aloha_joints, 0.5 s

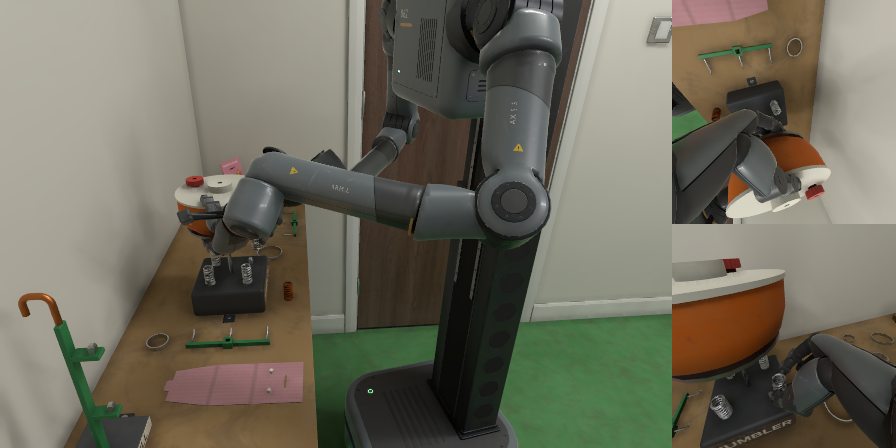R joints -12 19 -48 103 -44 -54 124, 463 -51 116, 44 46 -77, 72 -69 -1, 7, tips 16 30 123, 25 61 124, 6 45 63, -13 42 57. L joints 11 38 -26 106 82 -54 131, 555 61 230, 32 -94 10, 1 11 99, 69, tips 17 -15 123, 28 -100 124, 6 -101 124, -18 -102 121. Torso joints 803. Base. Camera 505 837 579, -22 -87 -44, -97 25 0
[0.200, 0.657, -0.448, 1.843, 1.432, -0.944, 2.286, 0.72, 0.017, -0.015, 0.123, 0.028, -0.100, 0.124, 0.006, -0.101, 0.124, -0.018, -0.102, 0.121, -0.203, 0.323, -0.833, 1.806, -0.765, -0.941, 2.156, 0.07, 0.016, 0.030, 0.123, 0.025, 0.061, 0.124, 0.006, 0.045, 0.063, -0.013, 0.042, 0.057, 0.803, 0.000, 0.000, 0.000]

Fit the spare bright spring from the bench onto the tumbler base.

[0.197, 0.656, -0.443, 1.842, 1.444, -0.945, 2.282, 0.56, 0.023, -0.057, 0.109, 0.027, -0.070, 0.125, 0.005, -0.084, 0.124, -0.019, -0.094, 0.122, -0.159, 0.270, -0.835, 1.692, -0.794, -0.910, 2.198, 0.00, 0.019, 0.040, 0.121, 0.024, 0.052, 0.122, 0.006, 0.045, 0.063, -0.013, 0.041, 0.058, 0.803, 0.000, 0.000, 0.000]
